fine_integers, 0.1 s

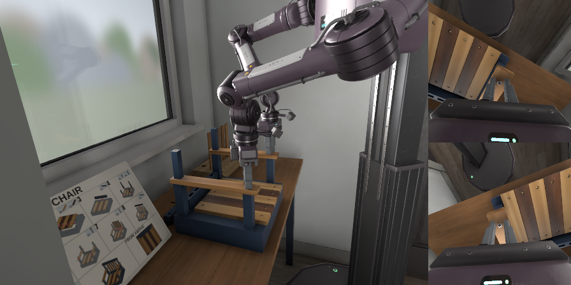R 261 -179 218, 0 0 -100, 77 64 0, 18. L 433 68 218, 0 0 -100, 20 98 0, 18. Base. Camera 629 712 546, -16 -95 -29, -98 18 -7
26130,-17876,21804,-13331,-28435,36,1845,43279,6772,21806,-3119,-31246,-11,1845,0,0,0

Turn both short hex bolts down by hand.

26142,-17855,21849,-12909,-28617,52,1844,43300,6749,21837,300,-31390,-18,1844,7,-11,-4
